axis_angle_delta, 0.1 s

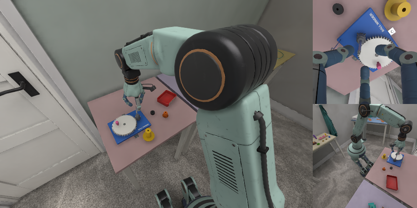R 488 111 163, 0 0 -100, -51 86 0, 42, tips 0 -29 146, 25 14 147, -25 15 147. Base. Head -23 47. Camera 57 179 616, 63 -26 -73, -39 -92 0

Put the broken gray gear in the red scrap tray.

position: 1.6 0.3 -3.6; rotation: 0.01 -0.04 -1.00 3.3; thumb: 0.0 0.0 0.1; index: 0.0 0.0 0.0; middle: 0.0 0.0 0.0
base: 0.0 0.0 0.0
